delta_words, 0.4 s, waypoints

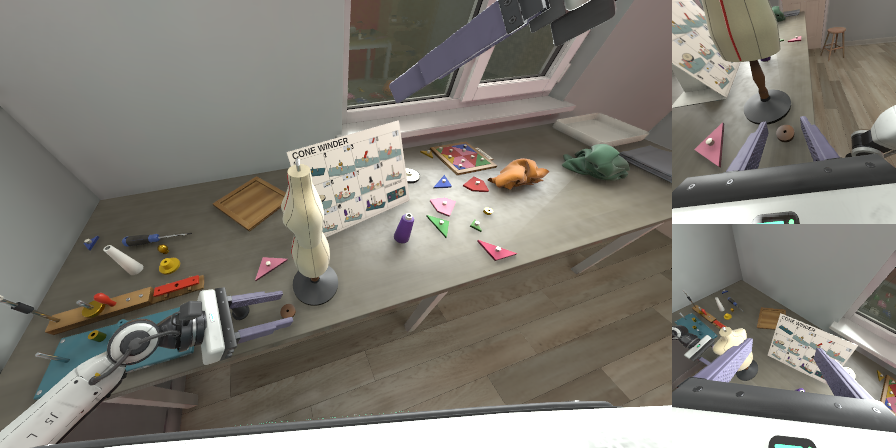R 122 97 351, -57 66 49, 66 0 75, 116. L -130 532 199, 75 53 39, 46 0 -89, 60. Base. Camera 1351, 0 75 66, 100 0 0

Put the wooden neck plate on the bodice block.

R right 0 L right 6 down 21 away 4 tipaway 0 B500500500
